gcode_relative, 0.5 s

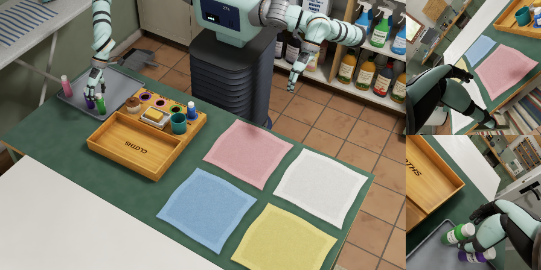R 663 -233 103, 0 0 -100, 100 1 0, 45, tips 13 10 104, 18 68 105, 3 68 106. L 342 444 236, 0 0 -100, -100 0 0, 81, tips 13 10 103, 18 -89 104, 3 -89 105. Base. Camera 1566 830 1333, -56 -36 -74, -52 85 -2

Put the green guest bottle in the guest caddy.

T1 G91 G1 X0.0 Y0.0 Z0.0 A0.0 B0.0 C0.0 S26.5
T1 M100 (thumb) 0.1 7.1 0.0
T1 M100 (index) 0.0 -9.3 0.0
T1 M100 (middle) 0.0 -9.8 0.0
